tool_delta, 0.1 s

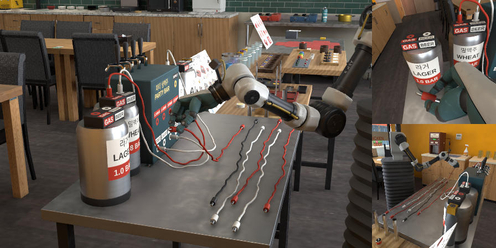R -28 401 1254, -46 71 -53, -76 -1 65, 2, tips 16 35 124, 16 60 125, 7 45 63, -10 42 56, -22 41 51. Base. Camera 630, 0 30 95, 100 0 0

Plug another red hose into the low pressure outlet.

R507530446487504513498t502518494i503481493m500500500r500500500l501499501 B500500500
